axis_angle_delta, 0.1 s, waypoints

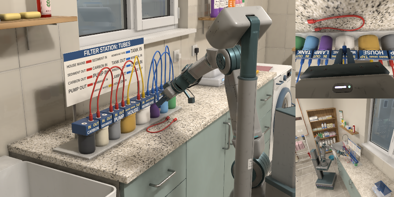R 618 57 1024, 65 34 -68, -52 85 -8, 12. Base. Camera -928 884 1523, 86 -43 -26, -45 -89 -2

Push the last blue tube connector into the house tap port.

position: -1.3 4.0 4.0; rotation: 0.94 -0.26 0.23 2.3; gripper: 0.0
base: 0.0 0.0 0.1
